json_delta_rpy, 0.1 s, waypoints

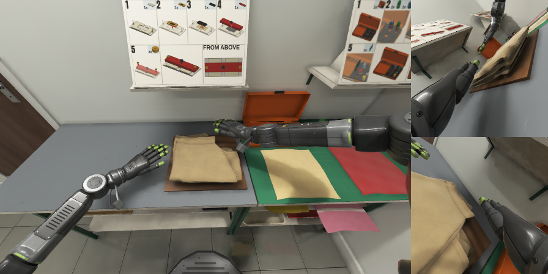R 585 -104 80, 26 19 -95, 75 58 32, 29, tips 55 104 74, 27 143 97, 5 153 102, -18 145 97, -40 123 85. L 477 214 24, 49 -43 -76, -46 61 -64, 29, tips 55 -104 74, 27 -143 97, 4 -154 102, -17 -145 98, -40 -123 86. Base. Head 0 41. Camera 106 0 581, 71 0 -70, 0 -100 0

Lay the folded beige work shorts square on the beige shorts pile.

{"right": {"position": {"x": -30.1, "y": -50.0, "z": 0.0}, "rotation": {"roll": -3.2, "pitch": 1.7, "yaw": 13.5}, "grip": 0.31, "thumb": {"thumb_x": 1.4, "thumb_y": -0.2, "thumb_z": 0.2}, "index": {"index_x": 0.1, "index_y": 0.1, "index_z": -0.2}, "middle": {"middle_x": -0.1, "middle_y": -0.2, "middle_z": -0.1}, "ring": {"ring_x": -0.4, "ring_y": 0.3, "ring_z": 0.2}, "little": {"little_x": -0.1, "little_y": 0.1, "little_z": -0.1}}, "left": {"position": {"x": 4.0, "y": -6.0, "z": 4.0}, "rotation": {"roll": 1.4, "pitch": 2.2, "yaw": 0.8}, "thumb": {"thumb_x": 0.0, "thumb_y": -0.4, "thumb_z": 0.2}, "index": {"index_x": -0.1, "index_y": 0.4, "index_z": -0.4}, "middle": {"middle_x": 0.0, "middle_y": 0.4, "middle_z": -0.5}, "ring": {"ring_x": -0.3, "ring_y": 0.8, "ring_z": 0.4}, "little": {"little_x": -0.2, "little_y": 0.2, "little_z": 0.1}}, "base": {"forward": -0.2, "left": 0.1, "turn_left": 0.0}, "head": {"pan": 0.1, "tilt": 0.0}}
